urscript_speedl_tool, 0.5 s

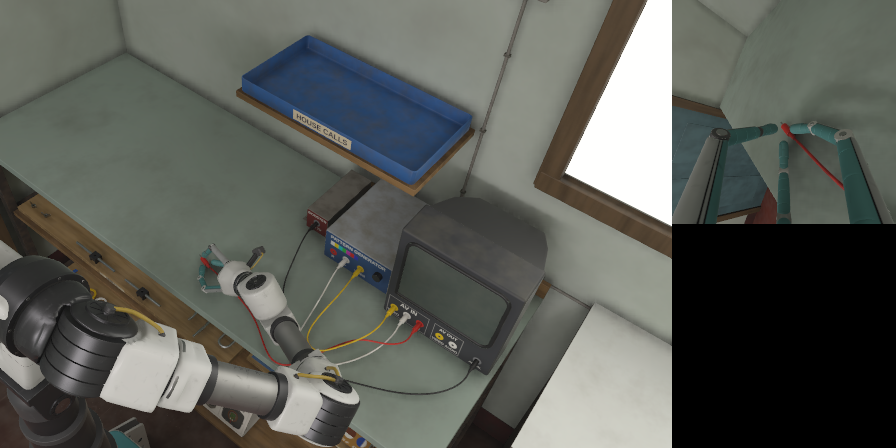R -218 1258 980, -53 51 68, 31 86 -41, 22, tips 0 -18 200, 15 9 199, -15 8 200. Base. Camera 1283, 6 74 67, 100 -8 0

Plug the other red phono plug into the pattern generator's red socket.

speedl(in_tool([0.001, 0.019, 0.017, 0.00, 0.00, 0.00]), a=5)
rq_move(223)
set_thumb([0.000, 0.000, 0.000])
set_index([0.000, 0.000, 0.000])
set_middle([0.002, 0.002, 0.000])
set_base([0.000, 0.000, 0.000])
